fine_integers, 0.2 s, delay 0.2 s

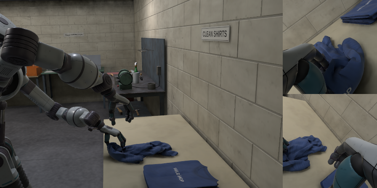R 592 -364 324, 0 0 -100, 96 29 -1, 70, tips 22 13 153, 30 103 155, 6 103 155. L 625 -88 44, 17 -6 -98, -91 37 -18, 48, tips 21 -23 153, 30 -92 155, 6 -92 154. Base. Camera 233 -1720 774, 33 92 -22, 94 -34 -3
59244,-36360,32351,-18660,-25252,78,6983,2161,1269,15335,2975,10293,15484,590,10291,15452,62484,-8799,4444,-16965,25129,-2231,4832,2135,-2289,15322,2957,-9152,15478,556,-9170,15429,0,0,0

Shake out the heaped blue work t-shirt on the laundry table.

59245,-36361,32355,-18660,-25253,78,7032,2158,1155,15339,2972,10397,15478,589,10304,15451,62545,-8821,6431,-17020,25218,-1981,6986,2123,-1283,15324,2962,-10354,15465,554,-10287,15426,14,0,2
